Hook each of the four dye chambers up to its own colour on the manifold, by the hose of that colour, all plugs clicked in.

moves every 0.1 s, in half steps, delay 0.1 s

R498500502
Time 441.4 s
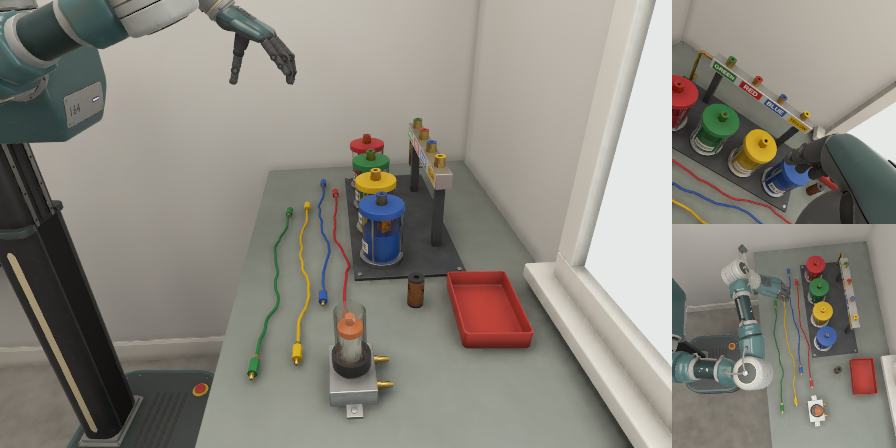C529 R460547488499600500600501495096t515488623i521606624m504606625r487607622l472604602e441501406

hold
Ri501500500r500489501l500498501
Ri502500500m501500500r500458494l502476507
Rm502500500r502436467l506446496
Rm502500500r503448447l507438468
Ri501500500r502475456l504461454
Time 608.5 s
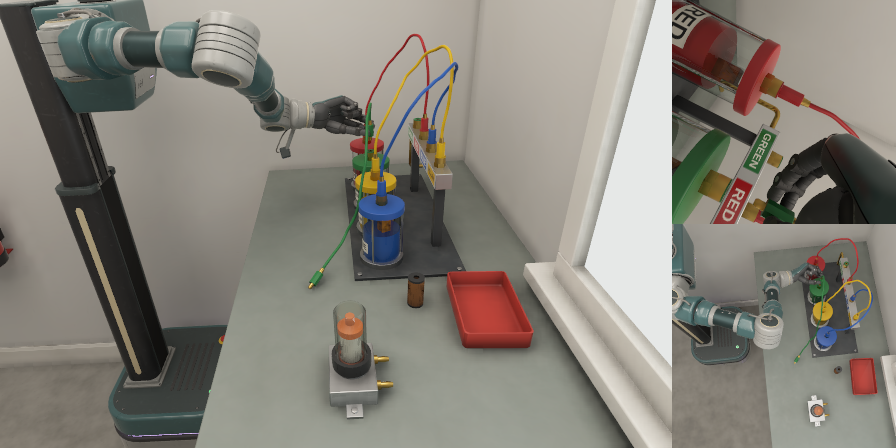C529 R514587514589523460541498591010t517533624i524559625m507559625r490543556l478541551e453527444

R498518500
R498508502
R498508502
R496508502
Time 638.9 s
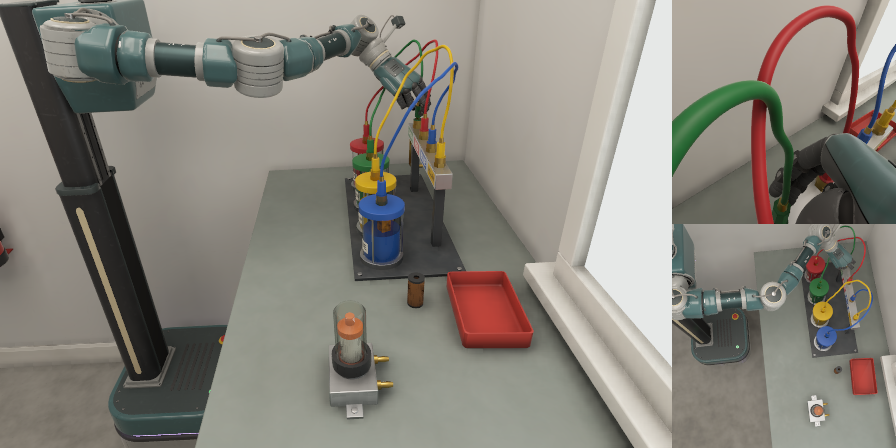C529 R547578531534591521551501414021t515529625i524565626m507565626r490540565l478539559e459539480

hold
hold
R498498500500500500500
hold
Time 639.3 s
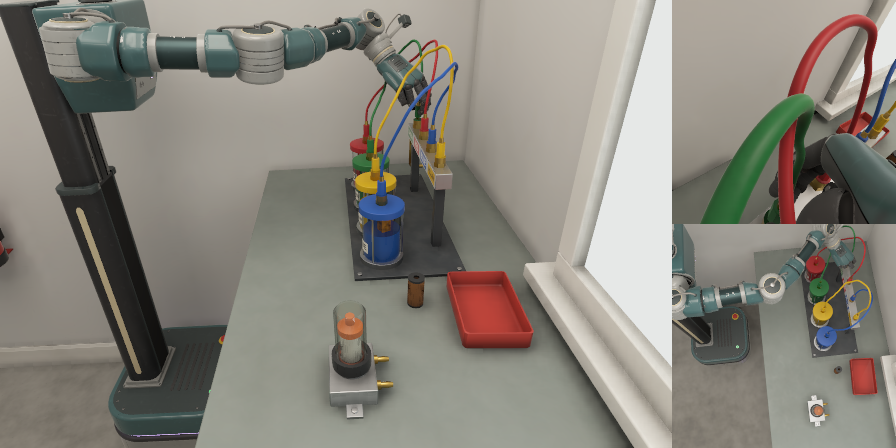C529 R547578531530594518551500414021t515529625i524565626m507565626r490540566l478539559e459534485

hold
hold
R496500500
R494498501
hold
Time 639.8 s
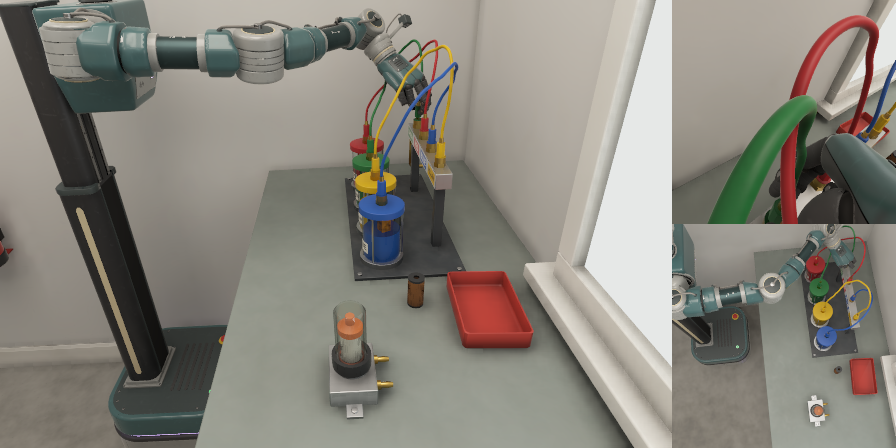C529 R547578531529594518551500414021t515529625i524565626m507565626r490540566l478539559e459534486

hold
hold
R498500498496500498500
R498502498494500497500t500504500i500496500m500496500
Rt500506500i500494500m500494500
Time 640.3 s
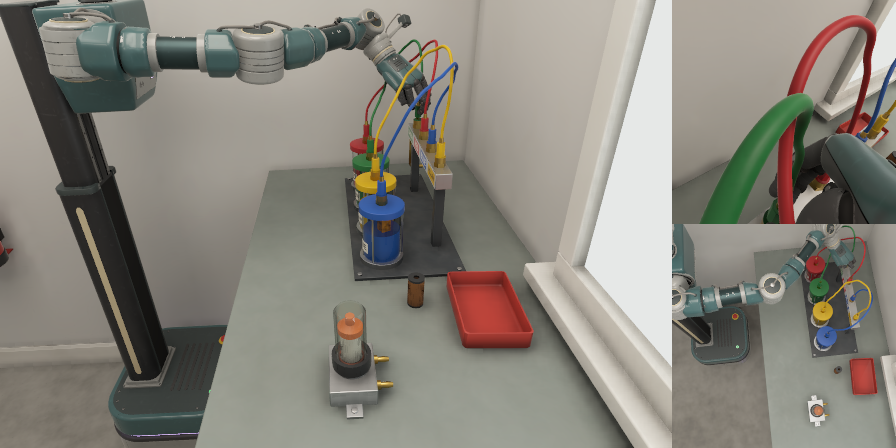C529 R547578531530594517551499414021t515529625i524565626m507565626r490540566l478539559e459534485

R496502500t500506500i500494500
R496500500t500506500i500494500m499494500
Rt500500499m499499499
Rt500506498i499497499m499496498r500500499
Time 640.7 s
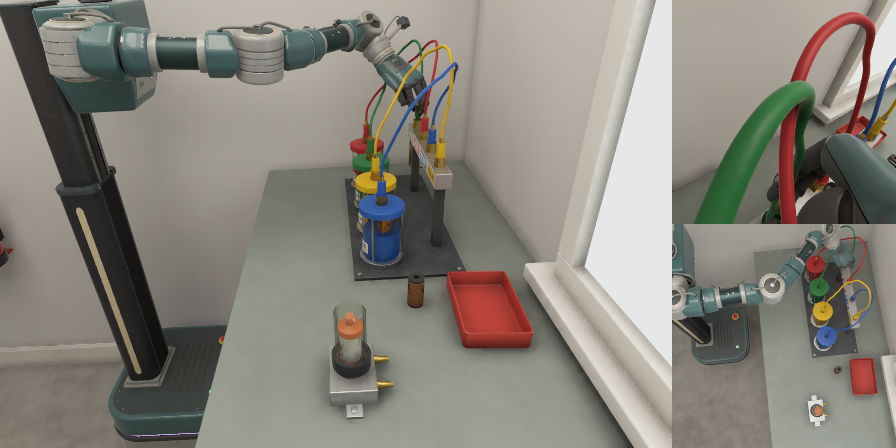C529 R547578531531594516551497414012t515533625i524559626m507560626r490540566l478539559e459534485

Rt501512496i498495498m500495497r500500497l501500498
Rt501517495i498494497m500493497
Rr500500497l501501497
Ri499492497m500493497r500500497
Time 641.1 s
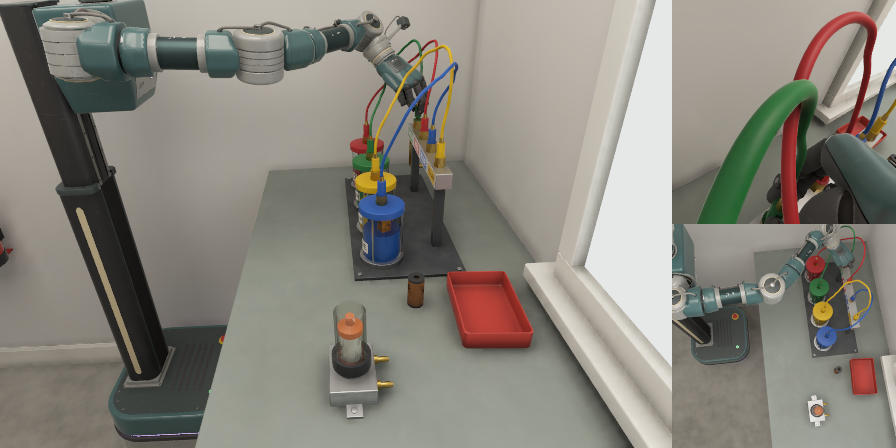C529 R547578531531594516551497414009t515534624i524558626m506559625r490540564l479539558e459534485

Rl501500498
Rr500500497l500500498
hold
Rt501518494i498491497m499491497r500501497l500500498
R498500498504500502500t502524490i497488495m499488495l500501498
R500502498508500503500t503525489r500501498l500501498
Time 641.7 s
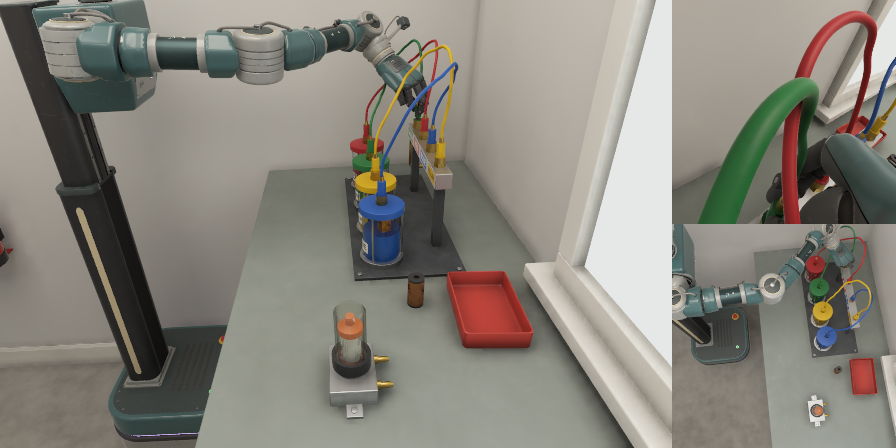C529 R547578531531594516551497414009t515535624i524558625m506559625r490540559l479540554e459534485

R498506498506500503500t503526489i497487495m499487494r500501498l500501498
R496512500
R496518504
R494522505t502524490i497486495r499501499l500501499
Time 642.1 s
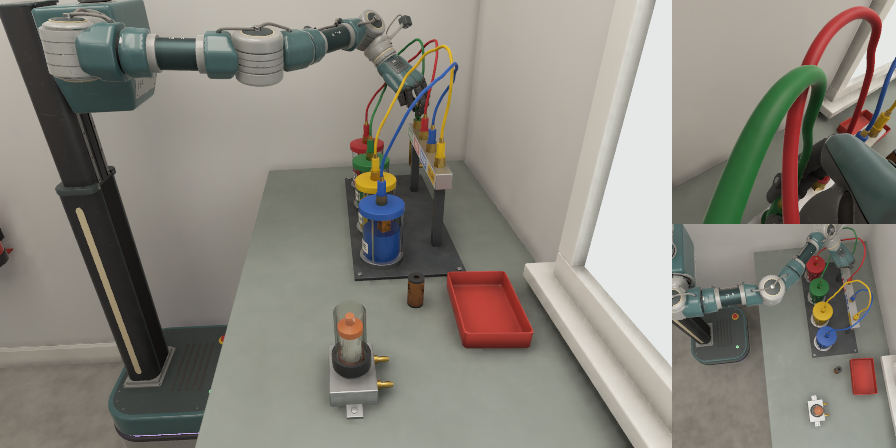C529 R547578530529594519551502414008t515536624i524558625m506559626r490542557l478541551e459535484

R495528507
R497534506
R495538509
R495540509
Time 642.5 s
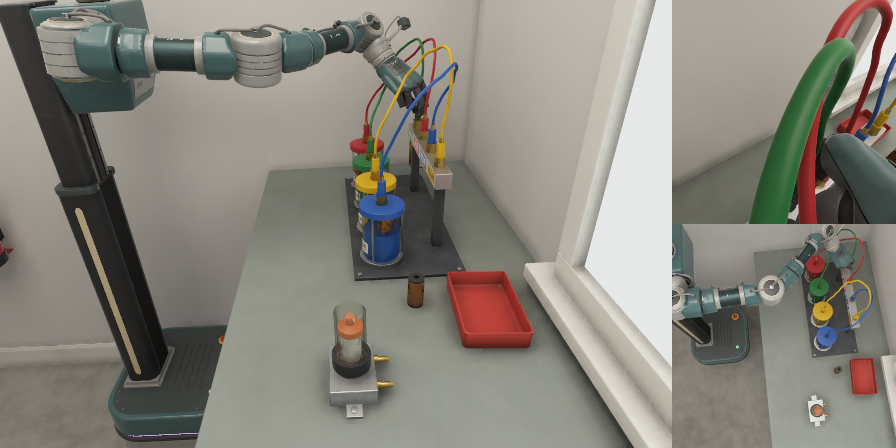C529 R546579530530593519551501414006t517538623i525558626m505560625r490542556l478542551e459536484

R497540508
hold
hold
R500516504t501525489i496483493m500484492r500501500
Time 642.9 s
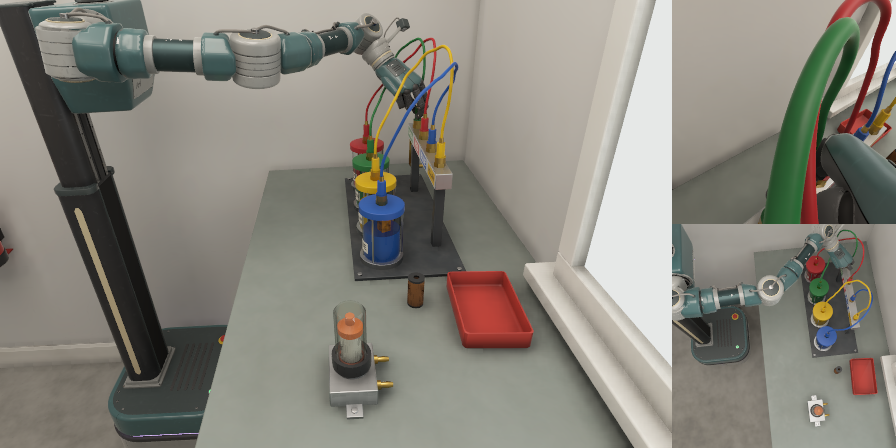C529 R546580530531593519551501414006t518539623i525559626m505560626r490542556l478542551e459536485

R502496504498500504500t501526488m500483492
R501496508486500497500
R497500514475500490500
R493506515479500492500
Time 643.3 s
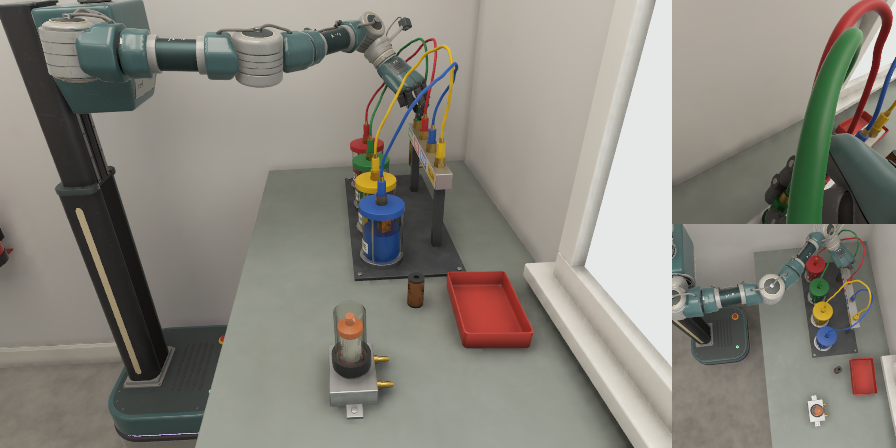C529 R547579530530594515551497414004t517540623i525556625m505560626r490543556l478542551e459535487

R495512511
R497520506
R499528506
R497534508
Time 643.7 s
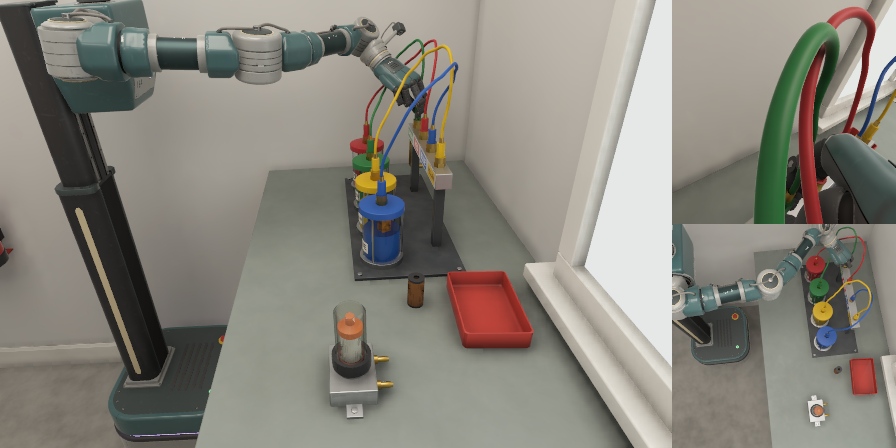C529 R546579531534594506551488415001t517542622i525554625m504562626r490543556l478542551e459536490

R497540508
hold
R501538506
hold
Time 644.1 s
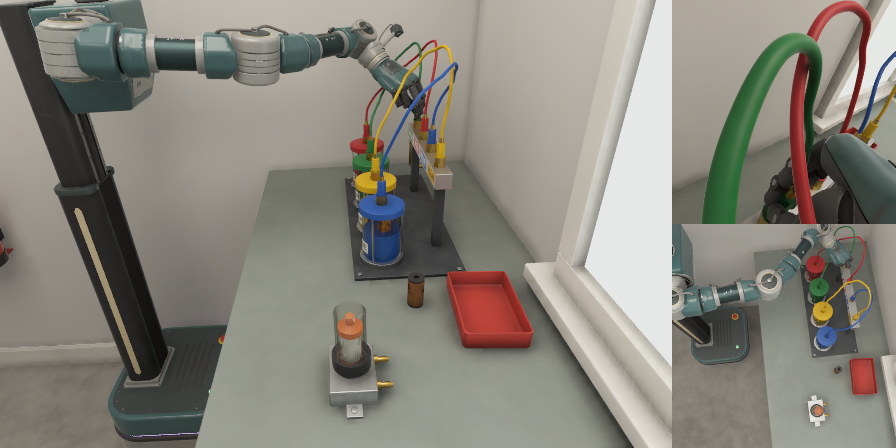C529 R545580532535593506550487415000t518544621i526554624m504564626r490543556l478542551e458537491

R503536506i495489495
hold
R503534506t500518492i496490496m501481492
R498516502t500515494i497492497m502482493
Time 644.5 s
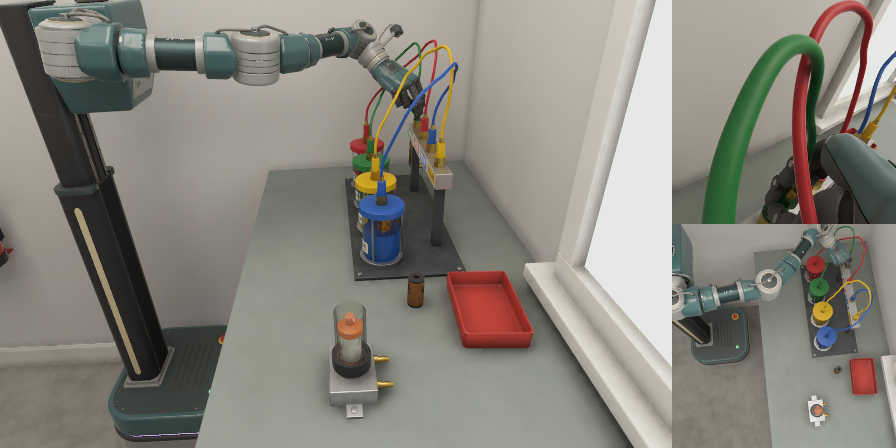C529 R545580532535593506551486415000t518544621i525554624m504564626r490543556l478542551e458537491

R496500500t500513495i497492497m502483494e503492488
R496496500t499506498i498496498m501487495r500499502l500499501e503488492
Rt498495501i499504500m501494497r500498506l501498505
Rt498487502i500510501m501500498r500498505l501497506
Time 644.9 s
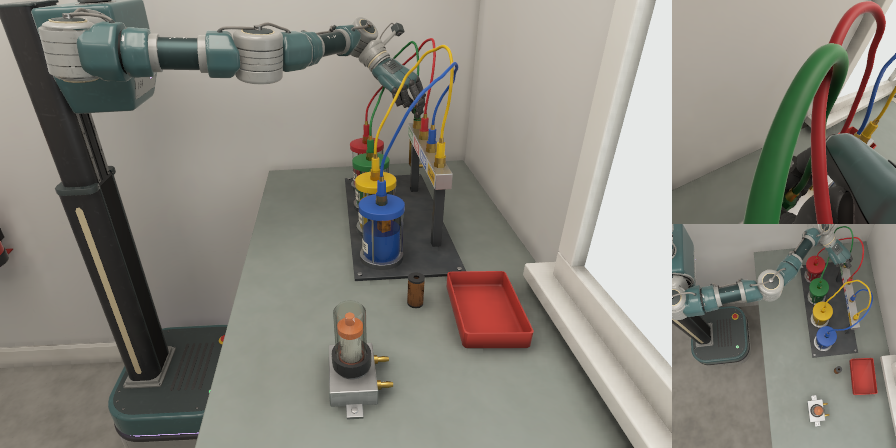C529 R545580532533594506551488415001t517543622i525554624m504565627r490543556l478542551e459535489

Rt498486502i500511501r500498507l501498507
Rt499488502i499511501m501501499r500499505
Rt500495501i499508501m501499499l500500502
Ri498504501m502499500r500500502l500500501
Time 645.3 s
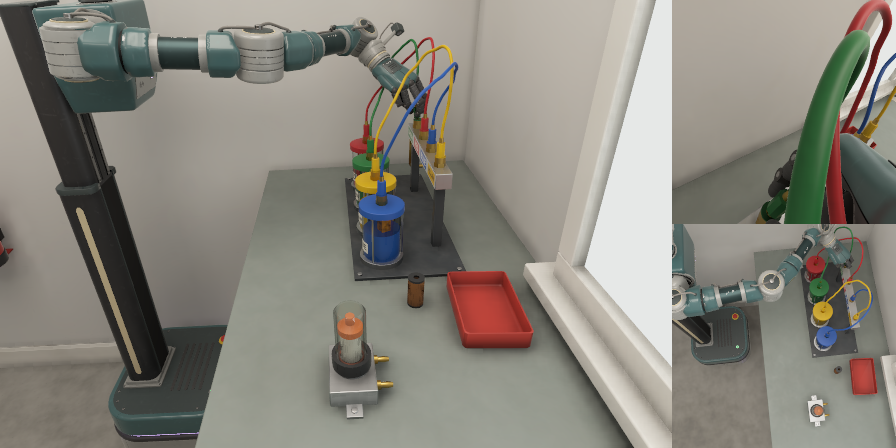C529 R545580532533594507551488415020t515530624i525565625m505565625r490540564l479539558e459535488

R498498502t500501500i499499500
R502490498i500497500
R506482495i501496499
R504486498
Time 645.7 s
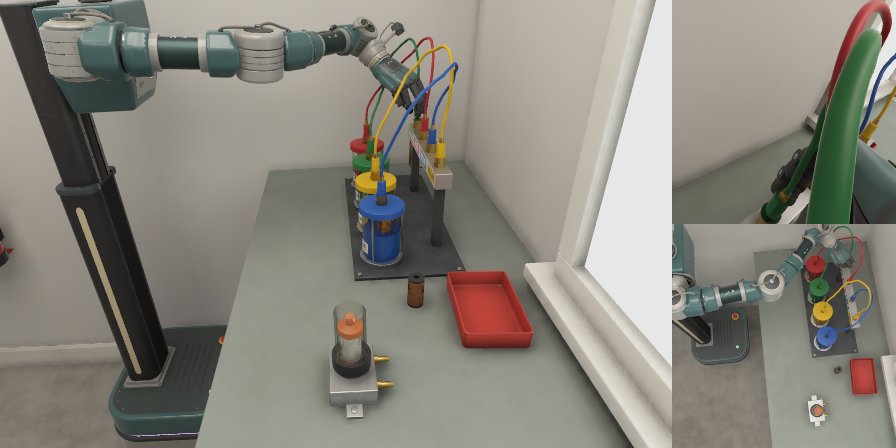C529 R545579532533594507551488415022t515529624i523567626m507565625r490540566l478539559e459534488

Ri500499500m499500500
hold
hold
R498500496510500503500
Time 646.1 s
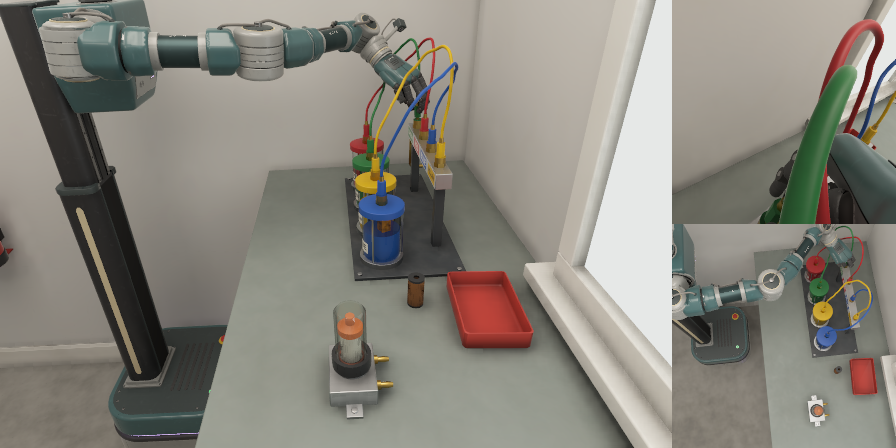C529 R546577531533594507551488415021t515529624i524565625m507564625r490540566l478539559e459534489

R499500494521500506500t500502500i500497500m500498500
R499500494517500504500t500505500i500495500m500495500
Ri500494500
Rt500504500i500494500m500495500
